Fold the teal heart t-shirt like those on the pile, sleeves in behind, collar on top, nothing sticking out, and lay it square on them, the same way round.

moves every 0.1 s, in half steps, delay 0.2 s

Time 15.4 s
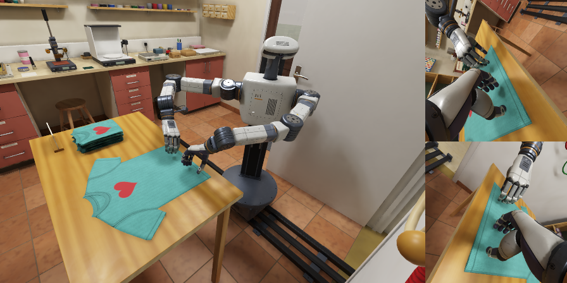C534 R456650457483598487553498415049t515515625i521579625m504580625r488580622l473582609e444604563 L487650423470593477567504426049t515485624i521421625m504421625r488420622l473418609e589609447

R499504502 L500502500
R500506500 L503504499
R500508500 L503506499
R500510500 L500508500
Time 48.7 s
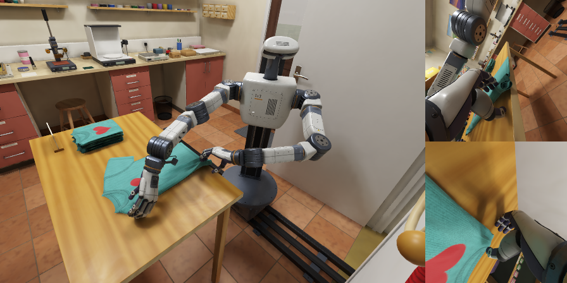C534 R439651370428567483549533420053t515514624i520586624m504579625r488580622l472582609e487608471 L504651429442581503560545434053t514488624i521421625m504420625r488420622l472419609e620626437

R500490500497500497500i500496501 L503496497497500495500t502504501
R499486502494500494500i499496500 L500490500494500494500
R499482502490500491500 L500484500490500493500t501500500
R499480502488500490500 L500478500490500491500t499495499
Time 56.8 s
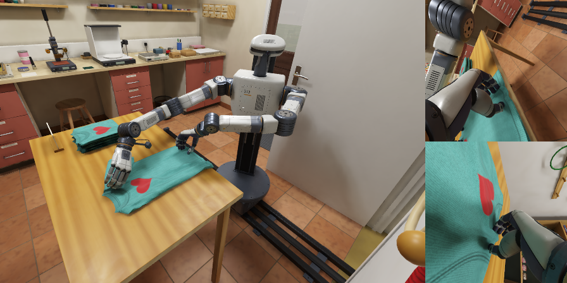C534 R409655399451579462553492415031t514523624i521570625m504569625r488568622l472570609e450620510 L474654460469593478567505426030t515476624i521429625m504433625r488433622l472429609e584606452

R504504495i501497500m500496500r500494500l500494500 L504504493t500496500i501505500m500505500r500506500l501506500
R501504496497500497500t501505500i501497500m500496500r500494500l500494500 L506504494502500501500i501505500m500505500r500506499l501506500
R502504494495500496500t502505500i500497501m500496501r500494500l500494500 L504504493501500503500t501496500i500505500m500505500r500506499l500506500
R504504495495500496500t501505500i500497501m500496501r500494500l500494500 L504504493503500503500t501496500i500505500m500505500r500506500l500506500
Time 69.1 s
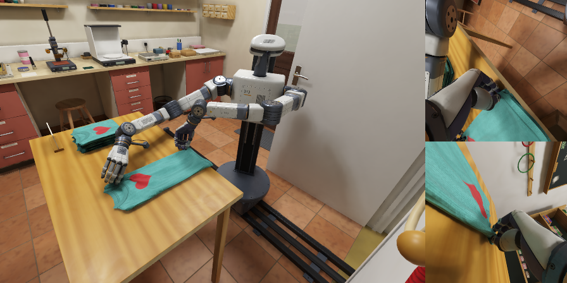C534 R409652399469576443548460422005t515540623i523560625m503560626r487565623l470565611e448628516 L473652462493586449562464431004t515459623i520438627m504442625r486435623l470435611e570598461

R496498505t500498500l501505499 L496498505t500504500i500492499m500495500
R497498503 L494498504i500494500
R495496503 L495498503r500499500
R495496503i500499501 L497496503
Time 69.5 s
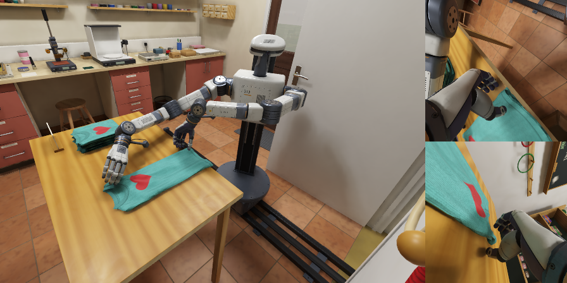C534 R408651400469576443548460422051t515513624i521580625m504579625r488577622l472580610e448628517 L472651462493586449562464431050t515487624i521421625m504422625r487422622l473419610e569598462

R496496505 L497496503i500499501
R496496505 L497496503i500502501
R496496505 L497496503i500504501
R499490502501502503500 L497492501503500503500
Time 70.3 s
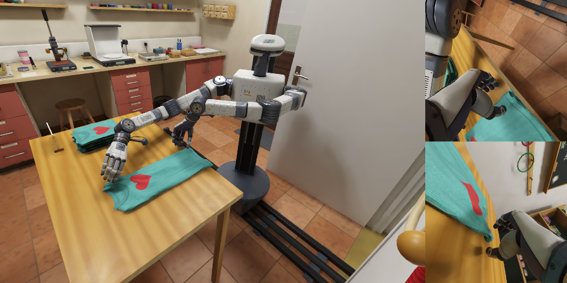C534 R407649402467576444547462420050t515514625i521579626m504579625r488580622l472582609e446626518 L471649464491587451563467430050t515486625i521420626m504421625r487420622l473418610e569598462

R501474503510504507500 L500476500511500512500
R501474503510504509500e492472499 L500478500511500512500
R503476503510504509500 L501478498511500512500
R501478503508504507500 L501480498510500509500
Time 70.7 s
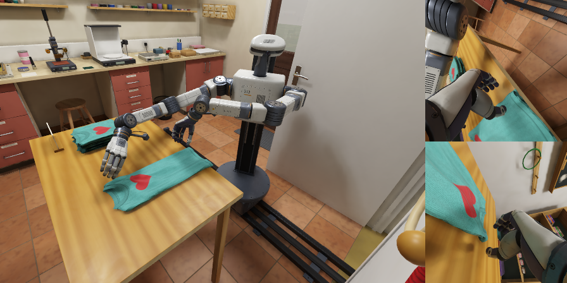C534 R407644402463578450547470417050t515514625i521579626m504579625r488580622l472582609e445622518 L471645464485589457565476428050t515486625i521421626m504421625r487420622l473418610e573598459

R499482502507504504500 L502484501506500506500
L500492500503500503500
hold
hold
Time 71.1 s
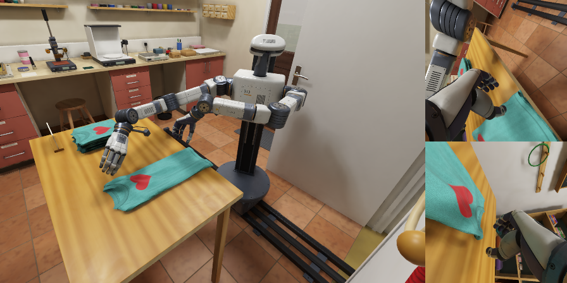C534 R407639403456579457546479414050t515514625i521579626m504579625r488580622l472582609e444617518 L471640464478591464566487427050t515486625i521421626m504421625r487420622l473418610e576599457

R500500500
R502500501t500501499i500499499r500498500l500498500 Lt500499500i500501500r500502500l500502500
R507500504501504498500t501507499i500496499m500499500 L504500495504494501500t500493499i500504499m500502499
R510500507502508494500t500501500i500499500m499500500 L508500488506490502500t500499500i500501500m500501500
R514498509502510492500t500507500i500496500m500498500 L510498482506486500500t500492499i500504500m500503500e515494492
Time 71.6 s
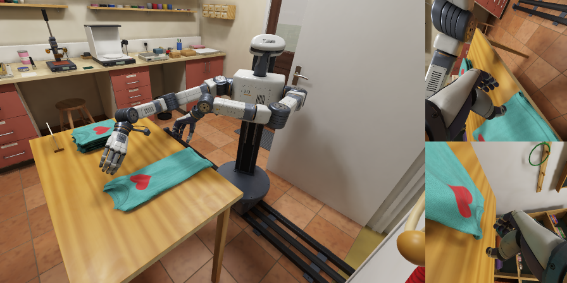C534 R407639403456579458546479414049t515514625i521579625m504579625r488579622l472582609e444617518 L471640464478591464567487426050t515486625i521421626m504421625r487420622l473419610e576599457

R515498511503510490500t500498500i500501500 L510498482506484500500t500502500i500499500m500501500e511490493
R517498514504512489500i500501500 L512498483508482501500
R519500514504514489500t500497500 L513498479508480501500
R520498515504516489500 L514498475508478501500
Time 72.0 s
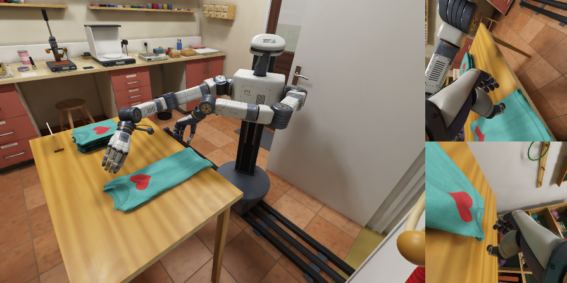C534 R410638405457582462539478410042t515520624i521575625m504578625r488578622l472580609e442617521 L472639461481592466573491433041t515480624i521424625m504423625r487422622l473420610e578599455

R520498517504516487500 L514496475508478501500
R522498517504516487500 L517496474510478501500
R522498517504516487500 L517496474510476501500
R522498517505518485500 L517498472510474501500
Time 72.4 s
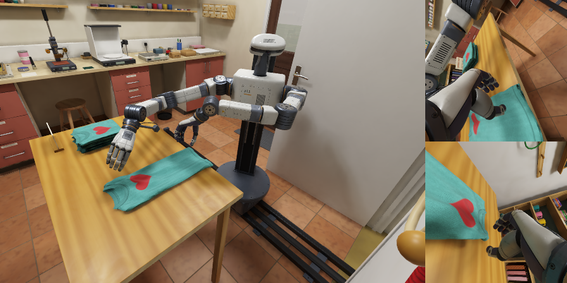C534 R414638409461587469526478406046t515516624i521577625m504577625r488578622l472580609e440616524 L476639456485594469583495445046t515484624i521422625m504423625r487422622l473420610e582598453

R524498518505518485500 L517498472510474501500
R526500519505518485500 L518498470512474502500e518492491
R525500521505518485500 L518496470513474500500e519488493
R525498521505518485500e494496511 L518496470513474500500
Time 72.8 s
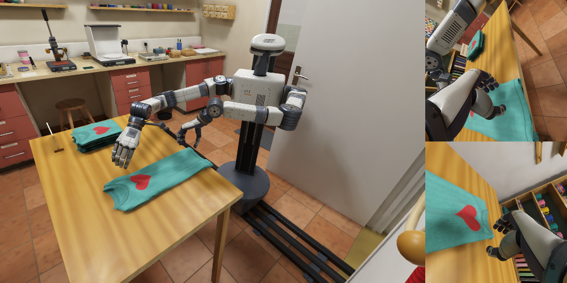C534 R420638413467591476512478403045t515517624i521577625m504577625r488578622l472580609e439616527 L479639450490596475592499461046t515484624i521422625m504423625r487422622l473420610e587598451

R523496520505520485500e495492509 L518498470510472501500
R526496519505520485500 L518496470510472501500
R526498519505518485500 L518496470512474502500
R524498518505518485500 L518496470512474502500
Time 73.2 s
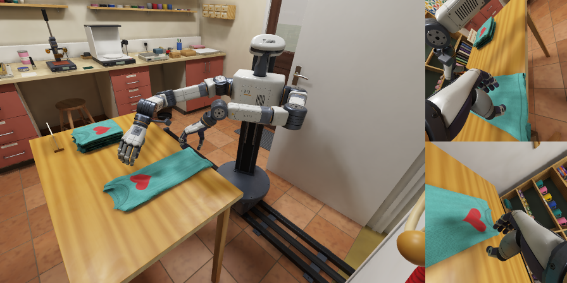C534 R425638417475595483496481402045t515517624i521577625m504577625r488578622l472580609e438616529 L483638444494598482598502480046t515484624i521422625m504423625r487422622l473420610e591596449

R521500519505518485500 L518498470511474499500
R521498519503518484500 L518498470511474499500
R522498517503516484500 L517498474510476501500
R522500517504516487500 L517498474510476501500
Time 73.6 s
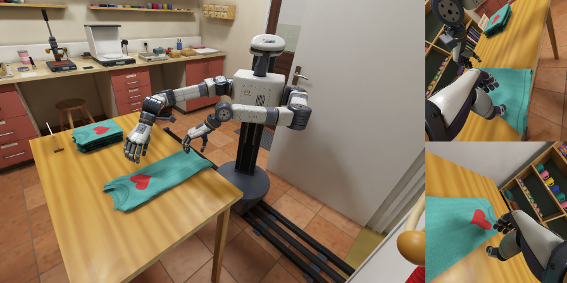C534 R431638422484598489480486403045t515517624i521577625m504577625r488578622l472580609e438616530 L487637438496599489600504500046t515484624i521422625m504423625r487422622l473420610e595595448

R522500517506516487500 L517498474508476501500
R520500517504516487500 L516498476508478501500
R519498514504514489500 L514498477508480501500
R517500514503512490500 L513498479508482501500
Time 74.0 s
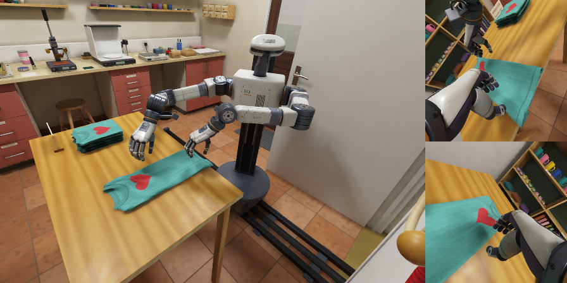C534 R436638426493599493467491406045t515517624i521577625m504577625r488578622l472580609e437616531 L491637432497600496598504518046t515484624i521422625m504423625r487422622l473420610e598595447

R515498513503512490500 L512498481508484501500
R513500512503510490500 L510498482506486500500
R512500510502508492500 L509500486504486499500e506492500
R506500506501506496500 L504500493e502490501
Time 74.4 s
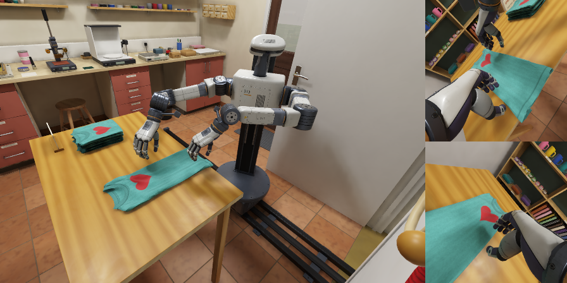C534 R440637429500600495457496410045t515517624i521577625m504577625r488578622l472580609e437616531 L494636428497600502595503532046t515484624i521422625m504423625r487422622l473420610e600594446

R501500503501502498500 L501498498502498501500
L500500500
hold
hold
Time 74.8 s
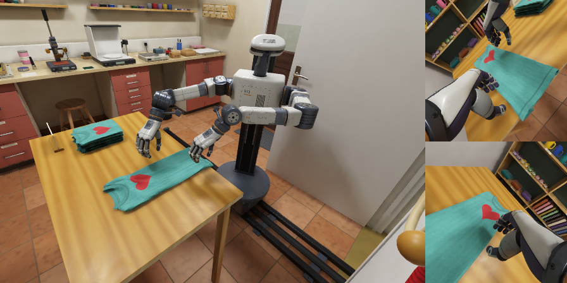C534 R442637430504600496453498412045t515517624i521577625m504577625r488578622l472580609e437616532 L495636426497600504593502538046t515484624i521422625m504423625r487422622l473420610e600593446

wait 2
R497500501 L497500503 B501502500
R494500506 L494500506 B502503500
R491500510 L491500510 B503505500
R490500512 L488500511 B504507500
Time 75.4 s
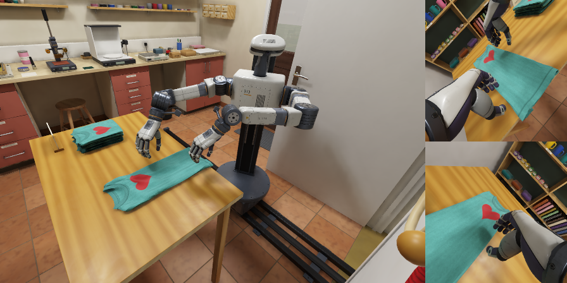C534 R441637430504600496454498411045t515517624i521577625m504577625r488578622l472580609e437616532 L495636426497600505593502537046t515484624i521422625m504423625r487422622l473420610e601593446

R489500513 L487498515 B505509500
R487500515 L487500515 B505510500
R482500517 L484500518 B506511500
R479500521 L481500521 B507511500
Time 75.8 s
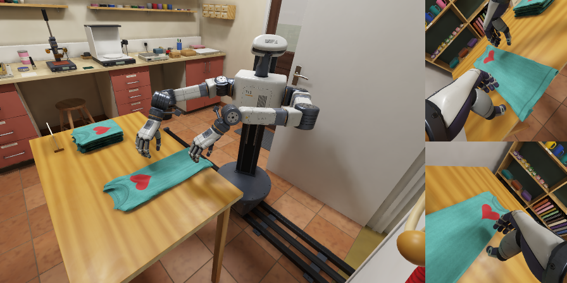C534 R441637430504600496453498412045t515517624i521577625m504577625r488578622l472580609e438616532 L494636426497600505593502537046t515484624i521422625m504423625r487422622l473420610e601593444

R478500522 L478500522 B508512500
R478500522 L478502522 B507513500
R480500523 L478500524 B507514500
R479498525 L479498525 B508514500
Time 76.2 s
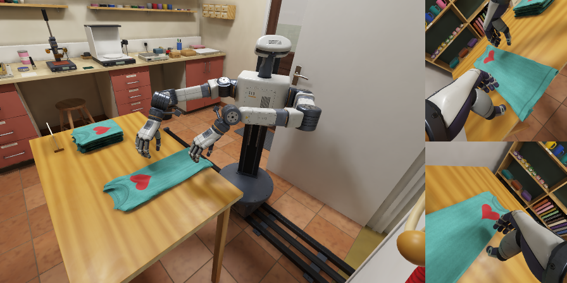C534 R441637430504600496453498411045t515517624i521577625m504577625r488578622l472580609e440615532 L494636426497600504593502537046t515484624i521422625m504423625r487422622l473420610e601593441

R478500524 L478500522e480490508 B509514500
R476502522 L476502522 B508514500
R478502522 L479500521 B507513500
R482498524 L482498524 B507512500
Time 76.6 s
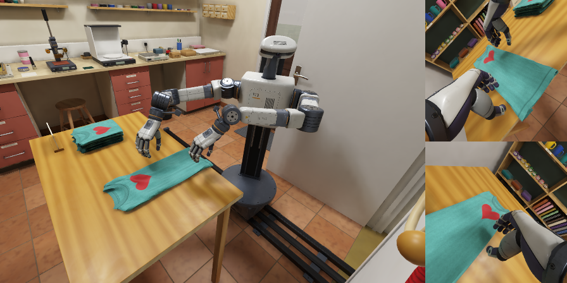C534 R441637430504600496454498411045t515517624i521577625m504577625r488578622l472580609e444615533 L494636427497600505593502537046t515484624i521422625m504423625r487422622l473420610e601592438

R481500519 L481500521 B506511500
R482500517 L482500517 B506510500
R485500514 L485500514 B506509500
R488500513 L488500513 B504508500
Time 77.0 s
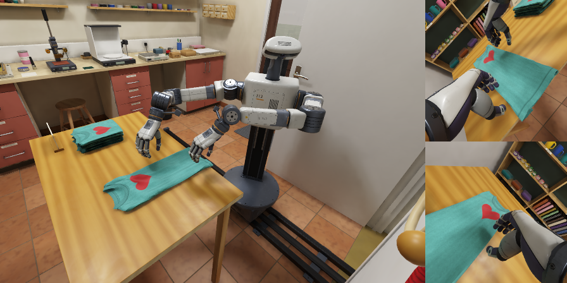C534 R441637430504600496453498412045t515517624i521577625m504577625r488578622l472580609e447614533 L494636427497600505593502537046t515484624i521422625m504423625r487422622l473420610e602591435

R493500510 L490500512 B503506500
R495498509 L495498509 B503504500
R494502504 L494500504 B502503500
R498502499 L498502499
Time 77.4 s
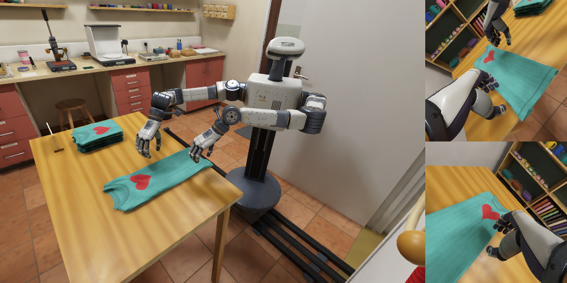C534 R442637430504600496454498411045t515517624i521577625m504577625r488578622l472580609e449614533 L495636427496600505593502537046t515484624i521422625m504423625r487422622l473420610e602591434

R503500497 L506500496 B500500499
R506498494 L508498494500498500500 B500500497
R507500490500498500500 L508500494 B500500495
R511500485e501498490 L509500490500498500500 B500500494
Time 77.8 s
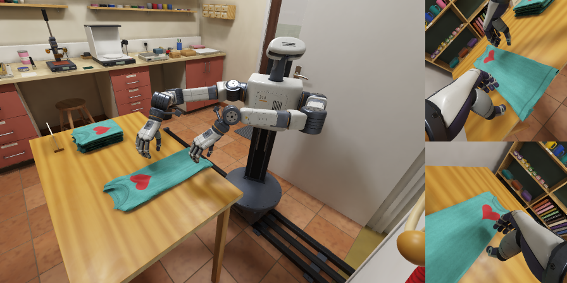C534 R442637430504600496453498412045t515517624i521577625m504577625r488578622l472580609e450614533 L495636426496600505593502537046t515484624i521422625m504423625r487422622l473420610e602591433

R514500481500496500500e502494482 L512500489500496500500 B500500492
R515500480500496500500 L516500488500496500500 B500500490
R518500476500496500500 L519500485500496500500 B500500489
R521500475500494500500 L523502482500494500500 B500500488
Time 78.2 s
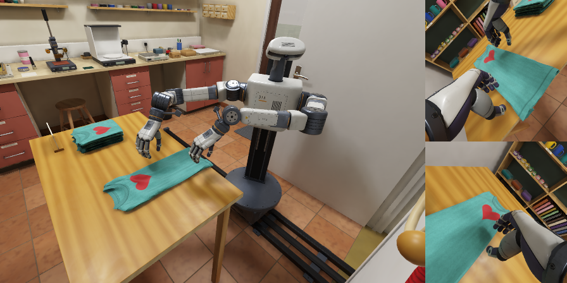C534 R442637430504600496453498412045t515517624i521577625m504577625r488578622l472580609e450613533 L495636426496600505593502538046t515484624i521422625m504423625r487422622l473420610e602591432

R524500470500494500500 L523500480500494500500e521490492 B500500486
R526500466500494500500 L526500479500494500500 B500500484
R528500465500494500500 L528500479500494500500 B500500483
R529500463500492500500 L531500476500492500500 B500500482
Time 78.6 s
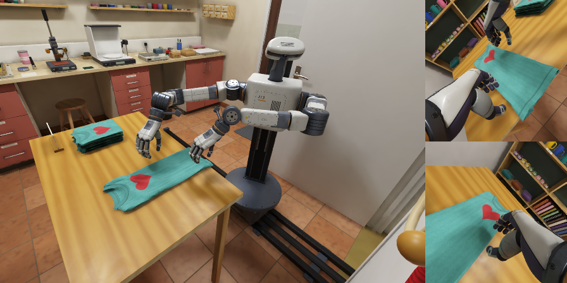C534 R442637430504600496453498411045t515517624i521577625m504577625r488578622l472580609e450614533 L495636426496600504593502538046t515484624i521422625m504423625r487422622l473420610e602590429

R532500460500492500500 L534500473500492500500 B500500481
R532500458500492500500 L534500473500492500500 B500500480
R535500457500492500500 L536500472500492500500 B500500479
R538500453500490500500 L536500472500490500500 B500500478
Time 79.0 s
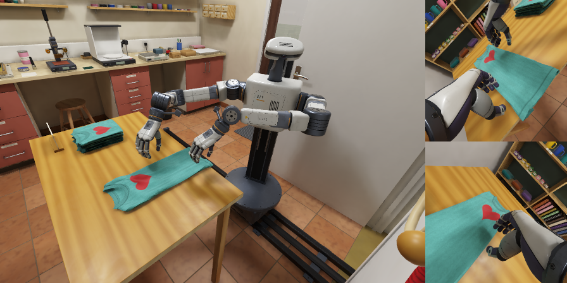C534 R442637430504600496453498412045t515517624i521577625m504577625r488578622l472580609e451615532 L495636426496600504593502538046t515484624i521422625m504423625r487422622l473420610e602589426

R538500453500490500500 L539500470501490498500 B500500478
R539500451500490500500 L539500469501490498500e537488489 B500500477
R539500450500490500500 L542500467500490500500 B500500476
R542500448500490500500 L542500467500490500500 B500500475
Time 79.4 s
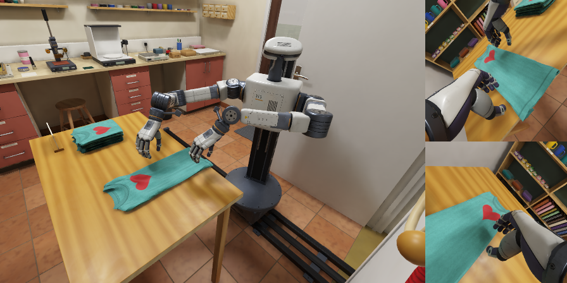C534 R442637429504600496454499411045t515517624i521577625m504577625r488578622l472580609e453616531 L495636426496600505592502538046t515484624i521422625m504423625r487422622l473420610e602589422

R542500448500490500500 L542500467500490500500 B500500475
R542500448500490500500e515494459 L541500469500490500500 B500500475
R542500448498490499500 L542500467500490500500 B500500475
R541500450498490499500 L542500467500490500500 B500500476
